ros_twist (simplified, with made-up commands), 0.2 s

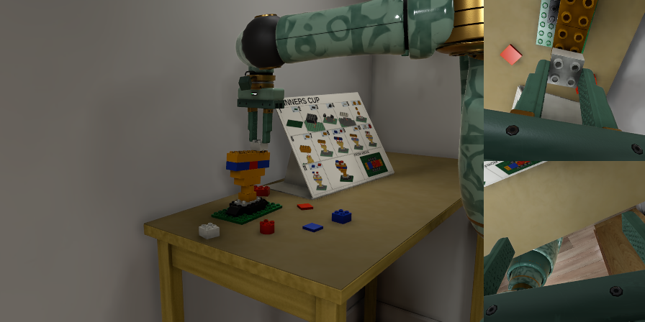R 542 -362 1188, 0 0 -100, 0 -100 0, 110. L 581 219 980, 1 4 -100, 97 24 2, 30. Base. Camera -269 876 1134, 80 -57 -19, -58 -81 -2

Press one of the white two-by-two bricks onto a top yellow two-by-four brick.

right_twist: {linear: {x: 0.000, y: 0.000, z: 0.000}, angular: {x: 0.00, y: 0.00, z: 0.00}}
right_gripper: {position: 0.110}
left_twist: {linear: {x: -0.002, y: 0.004, z: -0.021}, angular: {x: 0.00, y: 0.00, z: 0.00}}
left_gripper: {position: 0.000}
cmd_vel: {linear: {x: 0.000, y: 0.000}, angular: {z: 0.00}}
